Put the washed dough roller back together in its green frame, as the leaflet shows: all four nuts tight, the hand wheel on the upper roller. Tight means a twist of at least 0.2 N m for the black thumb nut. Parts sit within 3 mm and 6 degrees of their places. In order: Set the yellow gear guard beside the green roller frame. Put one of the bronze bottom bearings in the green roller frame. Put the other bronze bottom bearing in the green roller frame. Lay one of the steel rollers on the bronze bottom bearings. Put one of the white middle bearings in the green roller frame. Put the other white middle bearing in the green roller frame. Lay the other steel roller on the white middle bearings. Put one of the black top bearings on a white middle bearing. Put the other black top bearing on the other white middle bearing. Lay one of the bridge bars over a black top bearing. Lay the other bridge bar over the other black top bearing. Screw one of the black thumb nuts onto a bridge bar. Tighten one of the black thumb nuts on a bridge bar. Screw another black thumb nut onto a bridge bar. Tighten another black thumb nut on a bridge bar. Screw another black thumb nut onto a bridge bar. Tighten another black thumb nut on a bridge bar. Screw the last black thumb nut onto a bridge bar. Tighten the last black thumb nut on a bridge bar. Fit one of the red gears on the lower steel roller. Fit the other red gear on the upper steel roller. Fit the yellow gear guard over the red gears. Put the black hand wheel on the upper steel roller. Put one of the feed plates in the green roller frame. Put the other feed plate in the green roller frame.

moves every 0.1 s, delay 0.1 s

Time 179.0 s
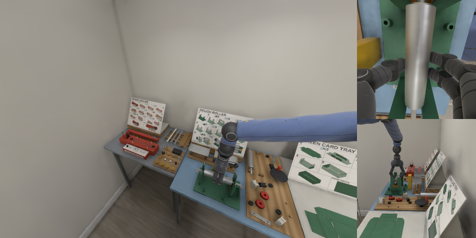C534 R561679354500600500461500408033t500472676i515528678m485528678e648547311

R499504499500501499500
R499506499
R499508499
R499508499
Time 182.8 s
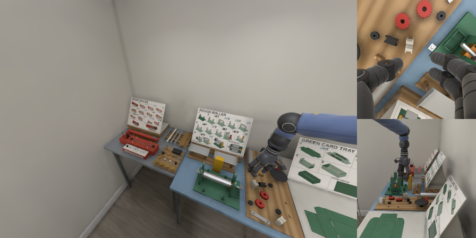C534 R621666352499600500401499484045t500466676i515533678m485533678e677535271

R508540498501505499500
R502533499e503528500
R500524499e502523500
R499512499e501513500
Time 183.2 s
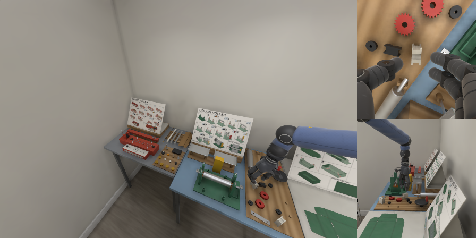C534 R625682352500600500400500491045t500466676i515533678m485533678e679547271

hold
hold
hold
hold
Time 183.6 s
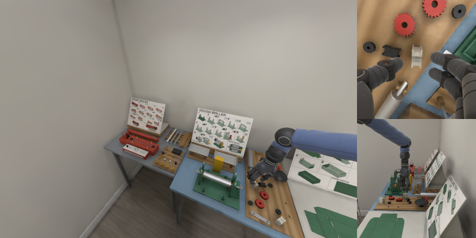C534 R625684352500600500400500491045t500466676i515533678m485533678e679550272

R498510501t500504500i500496500m500496500
R498521501i500495500m500495500
R498523501t500504500i500495500m500495500
R499518500500500499500t500504500i500496500m500495500
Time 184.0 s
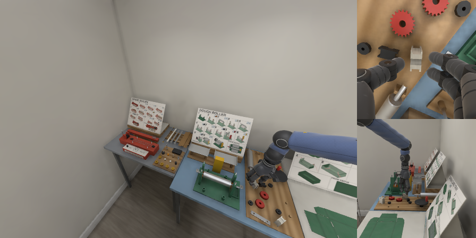C534 R625690353500600500400500490038t500469676i515529678m485529678e678553273

R499508499t500505499i500496499m500496499
Rt500502500i500498500m500498500
R499498499t500505499i500495499m500495499
Rt500499500i500501500m500501500
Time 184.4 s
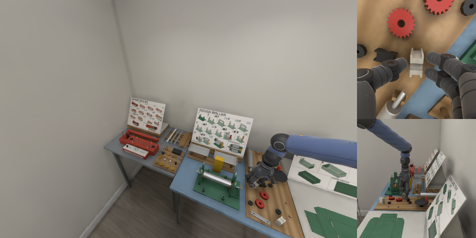C534 R625694352501600500400501490030t500473676i515525678m485525678e678556274

Rt500502501i500497501m500497501
Rt500503501i500497501m500496501
Ri500496500
Rt500505500i500494500m500494500
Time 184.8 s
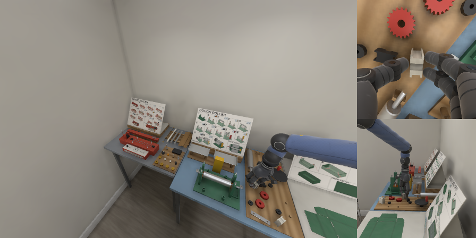C534 R625694352501600500400501490023t500476677i515522678m485522679e678556274

Rt500505500i500494500m500494500
Rt500501500i500495500m500498500
Rt500507498i500495498m500494498
Rt500514494i500491495m500489495
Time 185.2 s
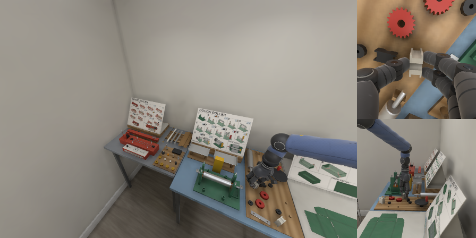C534 R625694353501600500400501490017t500478677i515518679m485518679e678556274

Rt500520491i500486494m500485493
hold
Rt500519492m500485494
hold
